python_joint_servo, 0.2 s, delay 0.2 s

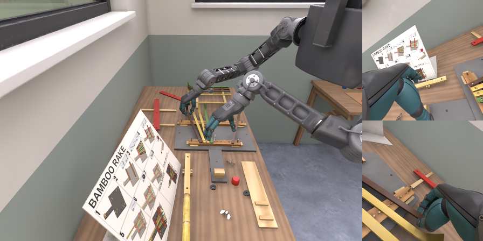R joints 8 41 -20 103 22 -63 34, 540 -328 27, 0 -1 -100, 99 -11 0, 10, tips 14 35 124, 23 59 125, 6 59 125, -10 43 55. L joints 48 27 -60 107 23 -89 60, 548 60 161, 0 0 -100, -100 0 0, 96, tips 15 12 123, 21 -106 124, 4 -106 125, -13 -107 122. Torso joints 399. Base. Camera 904 669 650, -26 -80 -54, -95 31 0
right.servo_j([0.144, 0.722, -0.354, 1.801, 0.377, -1.101, 0.593])
right.gripper.move(0.010)
right.move_thumb(0.014, 0.035, 0.124)
right.move_index(0.023, 0.059, 0.125)
right.move_middle(0.006, 0.059, 0.125)
right.move_ring(-0.010, 0.043, 0.055)
left.servo_j([0.843, 0.476, -1.039, 1.871, 0.408, -1.553, 1.050])
left.gripper.move(0.096)
left.move_thumb(0.015, 0.012, 0.123)
left.move_index(0.021, -0.106, 0.124)
left.move_middle(0.004, -0.106, 0.125)
left.move_ring(-0.013, -0.107, 0.122)
torso.move(0.399)
base.move(0.000, 0.000, 0.000)

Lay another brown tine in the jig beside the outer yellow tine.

right.servo_j([0.146, 0.722, -0.354, 1.797, 0.382, -1.098, 0.589])
right.gripper.move(0.016)
right.move_thumb(0.014, 0.032, 0.124)
right.move_index(0.023, 0.062, 0.125)
right.move_middle(0.006, 0.062, 0.125)
right.move_ring(-0.010, 0.042, 0.057)
